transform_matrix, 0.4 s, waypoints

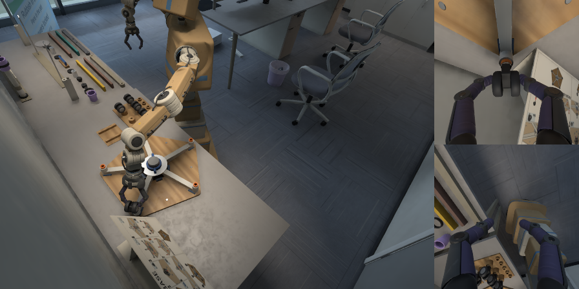R 303 -361 189, 0 0 -100, -100 -9 0, 46, tips 0 -31 146, 0 31 147. L 351 792 106, 17 36 -92, -92 40 -2, 40, tips 0 28 145, 0 -29 146. Base. Camera 194 1295 1067, -22 -61 -76, -97 24 9
right matrix: 0.087 -0.996 -0.002 0.303 -0.996 -0.087 0.000 -0.361 -0.001 0.002 -1.000 0.189; gripper: 0.046; thumb: 0.000 -0.031 0.146; index: 0.000 0.031 0.147
left matrix: -0.359 -0.917 0.173 0.351 -0.843 0.398 0.361 0.792 -0.400 -0.016 -0.916 0.106; gripper: 0.040; thumb: 0.000 0.028 0.145; index: 0.000 -0.029 0.146
base: 0.000 0.000 0.000

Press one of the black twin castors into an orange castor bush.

right matrix: 0.087 -0.996 -0.002 0.302 -0.996 -0.087 0.001 -0.361 -0.001 0.002 -1.000 0.189
left matrix: -0.358 -0.917 0.173 0.351 -0.844 0.398 0.361 0.792 -0.400 -0.016 -0.916 0.105; gripper: 0.028; thumb: 0.000 0.029 0.145; index: 0.000 -0.030 0.146
